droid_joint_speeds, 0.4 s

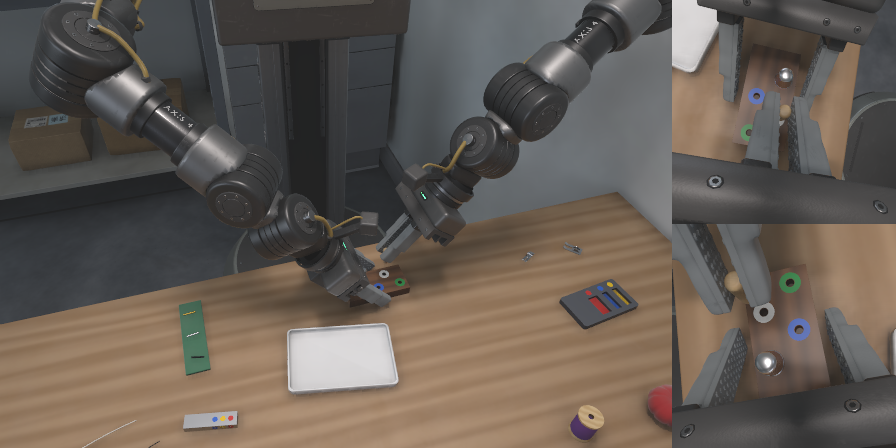R joints 85 13 -122 80 -20 19 68, 544 27 18, -9 64 -76, 99 13 -1, 62. L joints 92 27 -119 101 -25 4 80, 530 49 71, 8 -61 -79, -99 -12 0, 9. Torso joints 676. Camera 1049 -128 650, -71 13 -69, 17 98 1

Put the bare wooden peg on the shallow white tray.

[0.15, 0.15, -0.03, 0.15, 0.00, 0.06, 0.03, 0.44, 0.04, -0.11, 0.07, -0.14, -0.06, 0.04, 0.13, 1.00, 0.011]
